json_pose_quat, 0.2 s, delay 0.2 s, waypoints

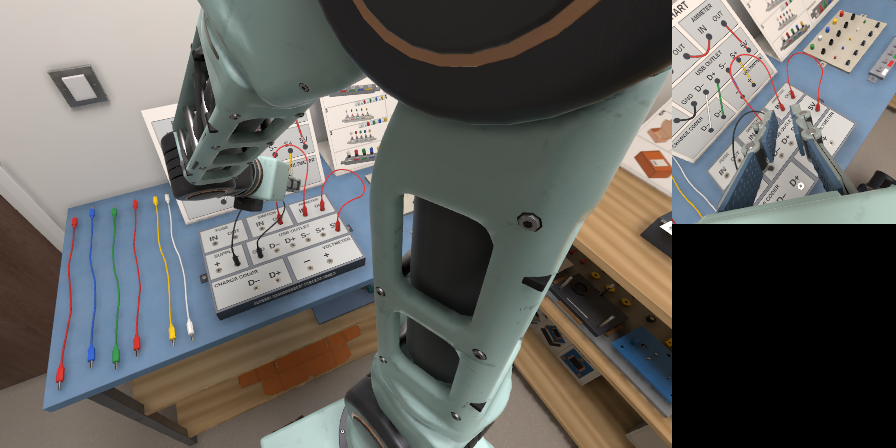R 468 -4 259, 55 -45 -70, -63 -77 1, 21. Base. Camera -8 103 684, 61 -27 -75, -41 -91 0
{"arm": {"position": [0.468, -0.004, 0.259], "rotation": [0.133, 0.870, -0.308, 0.362], "gripper": 0.021}, "base": [0.000, 0.000, 0.000]}

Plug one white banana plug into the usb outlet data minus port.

{"arm": {"position": [0.469, -0.004, 0.259], "rotation": [0.132, 0.871, -0.305, 0.360]}, "base": [0.001, 0.063, 0.000]}
